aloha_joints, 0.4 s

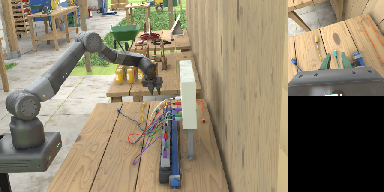R joints -46 66 42 24 44 -43, 613 583 133, 13 55 -83, 97 -24 0, 33. Torso joints 503. Base. Camera 742 -1509 794, -9 95 -31, 100 7 -7
[-0.806, 1.156, 0.726, 0.423, 0.770, -0.756, 0.30, 0.503, 0.000, 0.000, 0.000]

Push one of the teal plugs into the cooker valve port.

[-0.794, 1.248, 0.661, 0.521, 0.796, -0.950, 0.30, 0.503, 0.000, 0.000, 0.000]
